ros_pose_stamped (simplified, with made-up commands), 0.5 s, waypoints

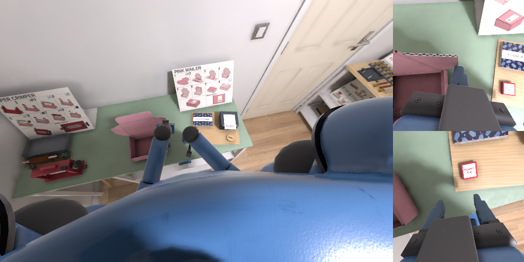R 392 -53 896, 24 -4 -97, -17 -99 0, 68. L 512 73 933, 62 -3 -79, -20 -97 -11, 0. Base. Camera 90 -14 1668, 42 -10 -90, -22 -97 0
right_pose: {position: {x: 0.3923, y: -0.0534, z: 0.8961}, orientation: {x: 0.989, y: -0.083, z: 0.121, w: 0.011}}
right_gripper: {position: 0.0677}
left_pose: {position: {x: 0.5118, y: 0.0732, z: 0.9333}, orientation: {x: -0.938, y: 0.114, z: -0.325, w: 0.021}}
left_gripper: {position: 0.0000}
base: {forward: 0.0000, left: 0.0000, turn_left: 0.000}

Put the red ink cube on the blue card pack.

right_pose: {position: {x: 0.3926, y: -0.0531, z: 0.8960}, orientation: {x: 0.989, y: -0.083, z: 0.121, w: 0.011}}
left_pose: {position: {x: 0.5121, y: 0.0734, z: 0.9331}, orientation: {x: -0.939, y: 0.114, z: -0.325, w: 0.021}}
left_gripper: {position: 0.0003}
base: {forward: 0.0018, left: -0.0104, turn_left: -0.001}
